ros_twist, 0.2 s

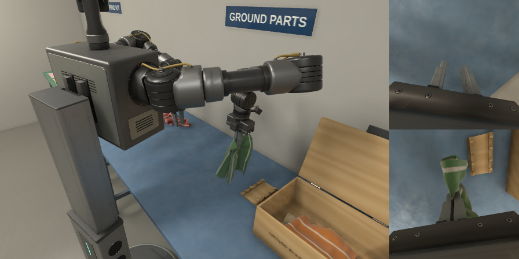R 415 -320 251, 5 6 -100, -21 -98 -7, 4. L 441 40 216, -4 -13 -99, 99 -11 -2, 31. Base. Camera -370 -711 803, 68 54 -49, 62 -79 -1

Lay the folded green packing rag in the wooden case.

right_twist: {linear: {x: 0.003, y: -0.080, z: 0.119}, angular: {x: 0.09, y: -0.11, z: -0.06}}
right_gripper: {position: 0.000}
left_twist: {linear: {x: 0.000, y: 0.000, z: 0.000}, angular: {x: 0.00, y: 0.00, z: 0.00}}
left_gripper: {position: 0.031}
cmd_vel: {linear: {x: 0.000, y: 0.000}, angular: {z: 0.00}}
